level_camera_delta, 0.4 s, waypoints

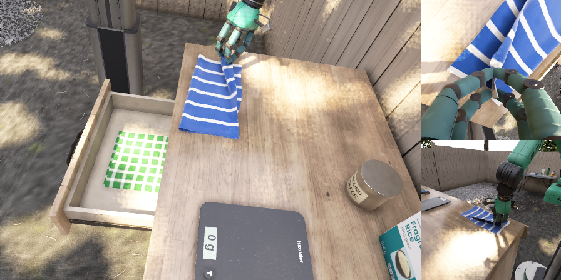R 124 515 722, -24 95 -22, -70 -33 -63, 0, tips 19 -3 146, 18 10 148, -18 9 149, -18 -5 147. Camera 863, 11 78 61, 99 -14 0

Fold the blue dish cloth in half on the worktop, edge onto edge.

R506514509490500513500t500514492i500476487m500474486r500524487
